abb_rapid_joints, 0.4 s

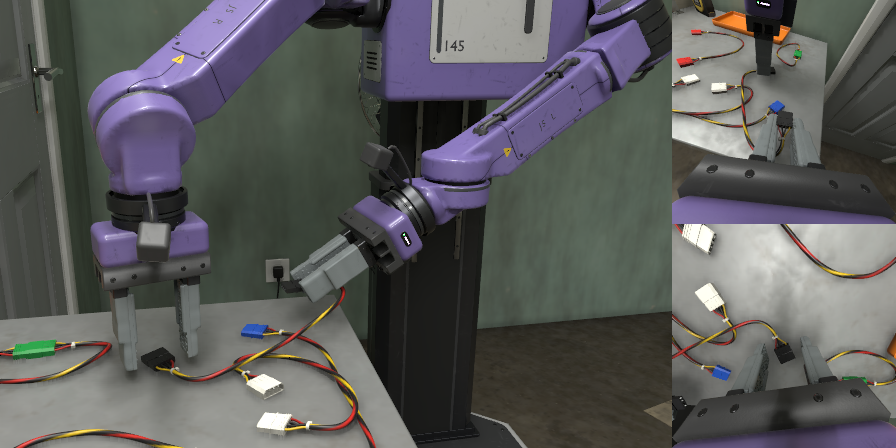R joints 103 4 -44 69 -142 64 -89, 535 -504 826, 0 0 -100, 28 -96 0, 46. L joints 80 -23 55 54 11 -4 91, 449 -344 845, 14 -85 -50, -99 -17 0, 22. Torso joints 757. Camera 1122 -460 1115, -94 20 -28, 21 98 1
T_ROB_R: MoveAbsJ [102.8,3.6,-44.0,68.9,-142.1,63.6,-89.0], vmax, fine, tool0;
T_ROB_R: g_MoveTo 46.1;
T_ROB_L: MoveAbsJ [80.4,-23.0,55.2,53.7,10.9,-4.2,91.1], vmax, fine, tool0;
T_ROB_L: g_MoveTo 21.7;
Set_torso [757.5];

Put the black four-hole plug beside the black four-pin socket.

T_ROB_R: MoveAbsJ [107.0,-7.0,-48.7,83.7,-133.1,64.9,-63.4], vmax, fine, tool0;
T_ROB_L: g_MoveTo 0.0;
